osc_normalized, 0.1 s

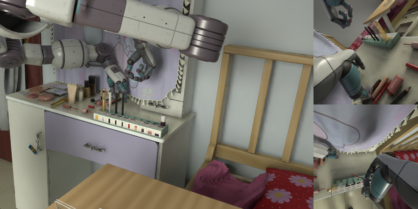R 646 -145 199, -39 29 -88, 72 -49 -48, 0, tips 24 44 133, 27 70 135, 9 56 78. L 798 35 38, 12 -16 -98, 26 96 -12, 44, tips 19 -14 150, 21 -102 151, 8 -54 93. Base. Camera -440 -879 551, 82 46 -33, 51 -86 8

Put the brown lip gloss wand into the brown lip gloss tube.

[0.000, 0.000, 0.000, 0.000, 0.000, 0.000, 1.00, 0.000, 0.000, 0.000, 0.000, 0.000, 0.000, 0.000, 0.000, 0.000, 0.000, 0.000, -0.006, 0.000, 0.000, 0.000, 0.26, 0.000, 0.000, 0.000, 0.000, 0.000, 0.000, 0.000, 0.000, 0.000, 0.000, 0.000, 0.000]
